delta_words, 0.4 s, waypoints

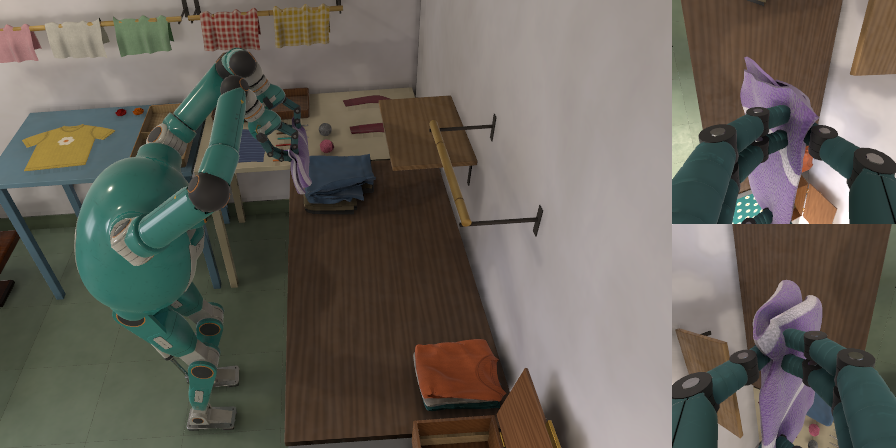R -172 885 1283, 50 86 1, -86 50 -8, 6, tips 0 -18 144, 12 6 147, -12 4 146. L -172 883 1414, 48 87 0, 87 -48 7, 3, tips 0 18 146, 12 -2 147, -12 -2 146. Base. Camera 2170, -3 67 74, 100 5 0

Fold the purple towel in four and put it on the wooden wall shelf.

R right 6 down 43 tipleft 1 close 6t500516494i500487494m500490495 L right 6 down 43 away 1 tipleft 1 close 3t500481492i500514493m500512494 B500500500
